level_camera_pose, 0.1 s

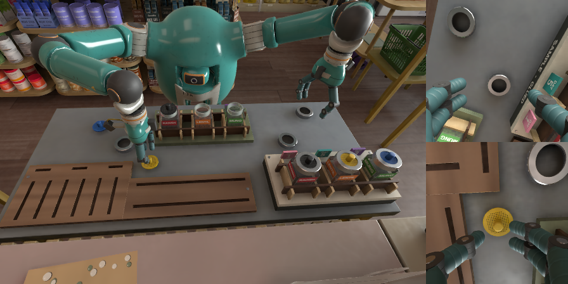R -176 534 393, 0 100 0, -8 0 100, 30, tips 0 -24 145, 12 23 147, -12 22 146. L 322 441 523, -1 100 0, 41 0 -91, 77, tips 0 48 145, 12 -47 147, -12 -47 147. Base. Camera 595, 3 77 63, 100 -4 0
R456633348500600500492500600030t500500500i500500500m500500500 L580610381499600500541500409077t500500500i500500500m500500500 B500500500

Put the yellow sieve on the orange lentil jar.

R456634348500600500492500600030t500499500 L580610381499600500541500409078i500499500m500499500
